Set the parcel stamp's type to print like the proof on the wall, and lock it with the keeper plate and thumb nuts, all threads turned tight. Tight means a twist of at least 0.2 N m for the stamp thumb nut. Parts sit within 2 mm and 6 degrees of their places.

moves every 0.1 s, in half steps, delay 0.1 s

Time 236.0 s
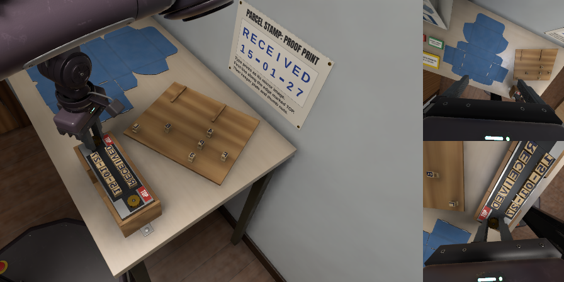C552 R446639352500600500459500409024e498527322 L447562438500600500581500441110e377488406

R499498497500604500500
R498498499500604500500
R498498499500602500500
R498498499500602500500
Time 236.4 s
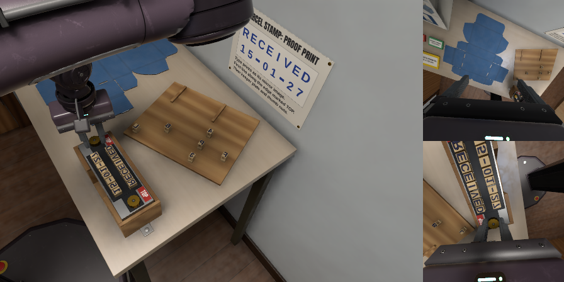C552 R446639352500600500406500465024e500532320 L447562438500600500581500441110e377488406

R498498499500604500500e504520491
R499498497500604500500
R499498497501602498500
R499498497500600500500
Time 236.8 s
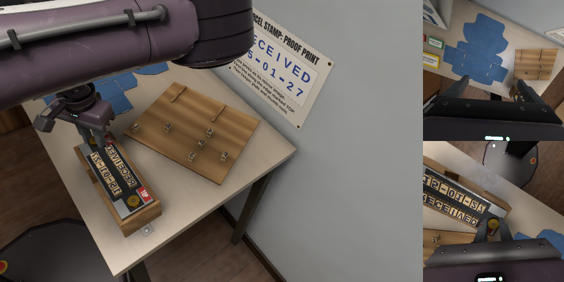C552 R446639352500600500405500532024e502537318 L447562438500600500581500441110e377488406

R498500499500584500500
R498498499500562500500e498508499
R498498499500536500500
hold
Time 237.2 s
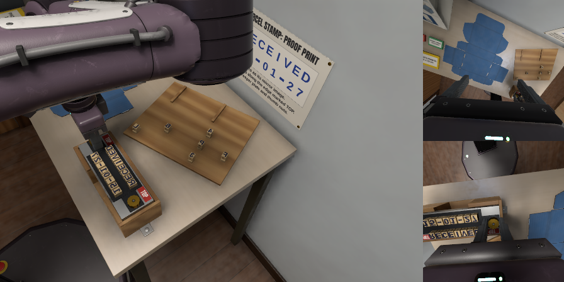C552 R446639352500600500445500583024e503541316 L447562438500600500581500441110e377488406

hold
hold
R499498497500522500500
R499498497500544500500
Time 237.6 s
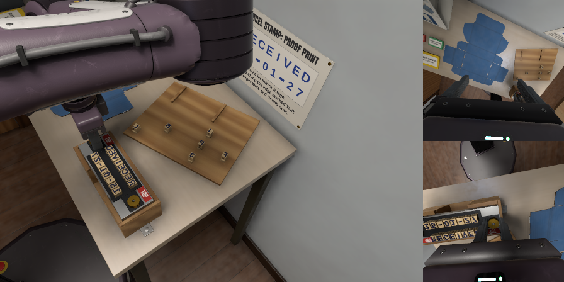C552 R446639352500600500448500586024e503541316 L447562438500600500581500441110e377488406

R498500499500552500500
R498500499500552500500e498494504
R498500499500552500500e496482509
R498500499500552500500
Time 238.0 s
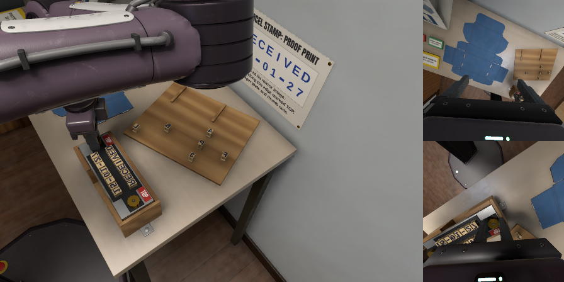C552 R446639352500600500480500598024e503542316 L447562438500600500581500441110e377488406

R498500499500552500500
R498500499500550500500
R498500499500540500500
R499500497500526500500
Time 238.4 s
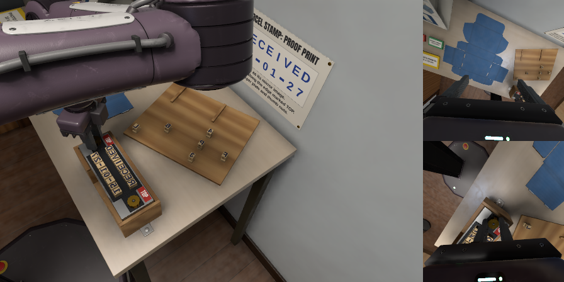C552 R446639352500600500518500598024e503542316 L447562438500600500581500441110e377488405

R498498499500490500500
hold
hold
hold
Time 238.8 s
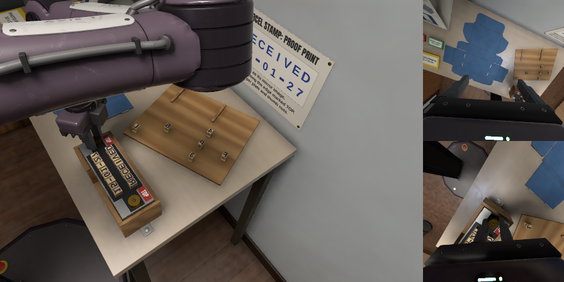C552 R446639352500600500520500598024e503543315 L447562438500600500581500441110e377488405

hold
R498498499500510500500
R498498499501526498500
R498498499501542498500e499486506
R498498499500552500500e499480506
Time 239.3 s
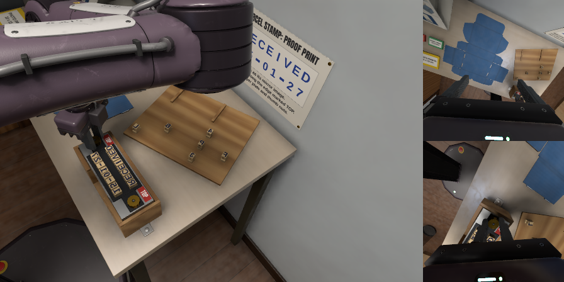C552 R446639352500600500528500596024e503543315 L447562438500600500581500441110e377488405

R499500497500556500500
R499500497500554500500
R499498497500544500500
R499498497500532500512
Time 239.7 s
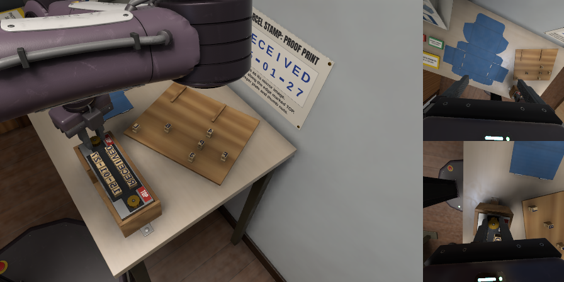C552 R446639352500600500566500575024e503542316 L446562438500600500581500441110e377488406

R499498497500520500500
hold
hold
R498496499e498492504
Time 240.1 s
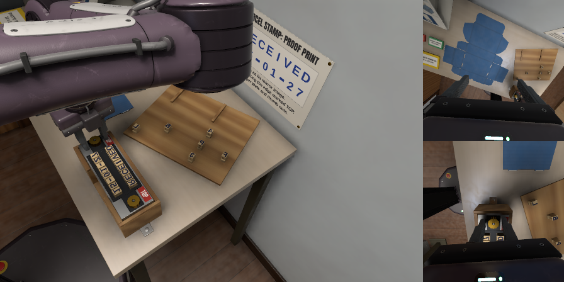C552 R446639352500600500574500567036e503543315 L447562438500600500581500441110e377488406

R498480499e500474504
R498458499e501452503 Le510504498
R498428499e501424498
R497406497e497406492
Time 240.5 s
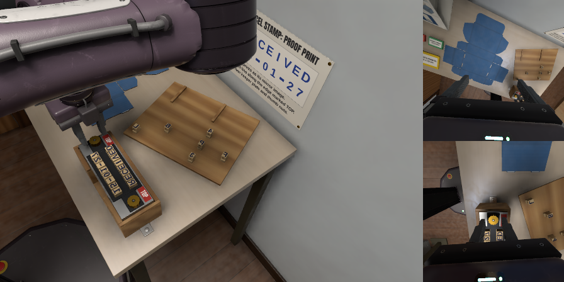C552 R446632352500600500574500567036e503537316 L447562438500600500581500441110e377488405

R497406497500500500500e490404487
R499424497e493426482
R499452497e495460487
R498476499
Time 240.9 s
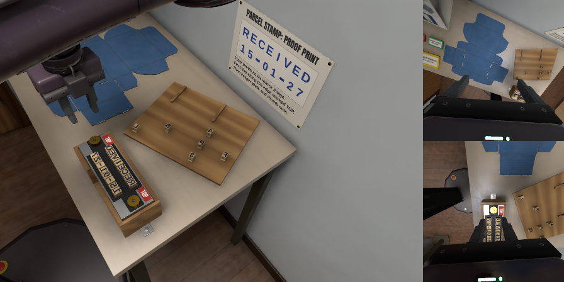C552 R446615352500600500574500567036e501518313 L446562438500600500581500441110e377488405

R500490500
hold
hold
hold
hold
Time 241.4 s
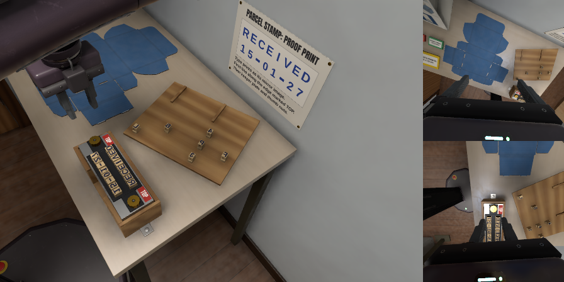C552 R446612352500600500574500567036e501516312 L447563438499600500581500441110e377488405

hold
hold
hold
hold
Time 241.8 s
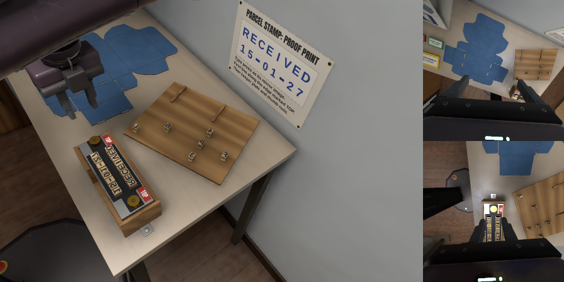C552 R446612352500600500574500567036e501516312 L447562438500600500581500441110e377488405

hold
hold
hold
hold
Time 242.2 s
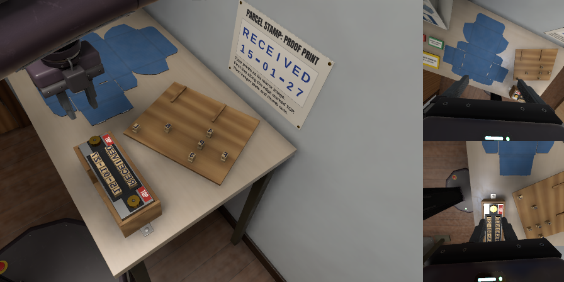C552 R446612352500600500574500567036e501516312 L447562438500600500581500441110e377488405

done
